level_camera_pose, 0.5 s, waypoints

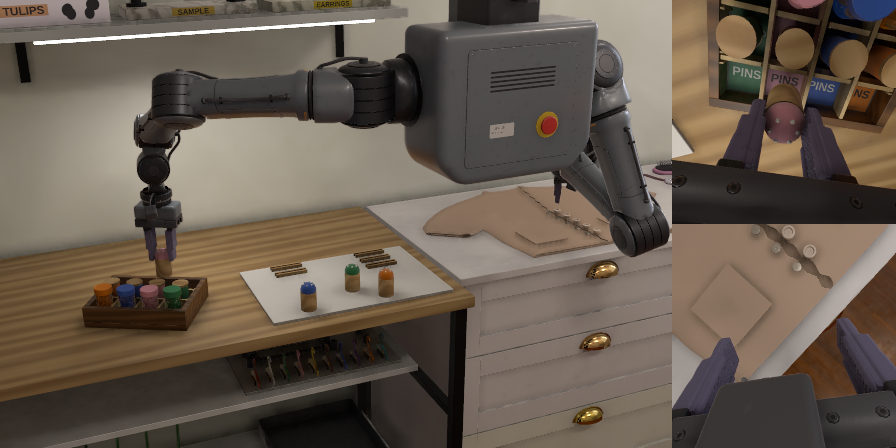R 604 663 1952, 15 88 45, 95 0 -30, 94. L -412 692 1705, 0 100 0, -99 0 12, 35. Camera 812, -1 35 94, 100 2 0
R651666738515588545595500470094 L397673676500600500401500512035

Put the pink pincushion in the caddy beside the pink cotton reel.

L397686676500600500401500512031
